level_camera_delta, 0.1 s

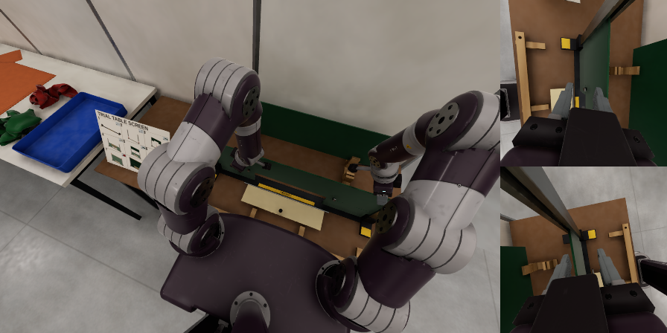R 466 645 260, 43 89 -17, -36 0 -93, 52. L -48 680 421, -22 89 41, 52 -25 82, 40. Base. Camera 1688, 0 86 50, 100 0 0

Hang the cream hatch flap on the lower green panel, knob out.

R501500500500500500500 L539529469502530501500 B500500500
